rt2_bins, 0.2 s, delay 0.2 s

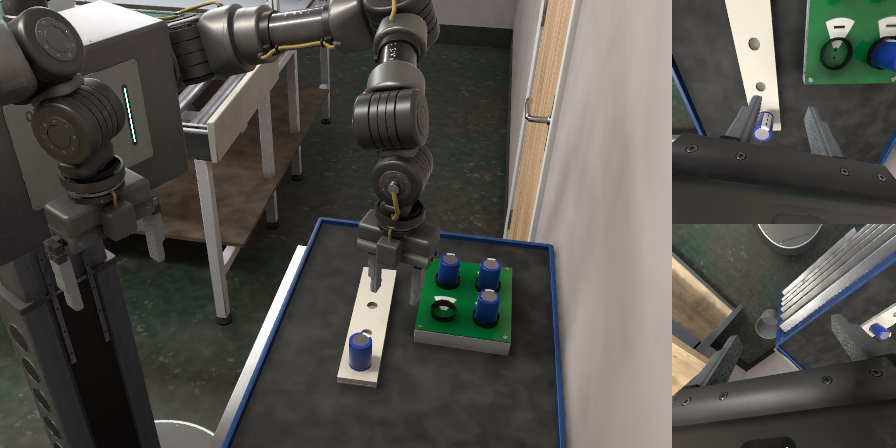R 366 -126 263, 0 0 -100, 0 100 0, 110. L 549 216 112, -1 0 -100, 97 23 -1, 54. Base. Camera 999 -460 799, -53 63 -57, 77 64 -1

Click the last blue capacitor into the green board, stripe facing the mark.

0 128 128 128 128 128 128 0 127 108 124 128 128 128 130 128 128 128
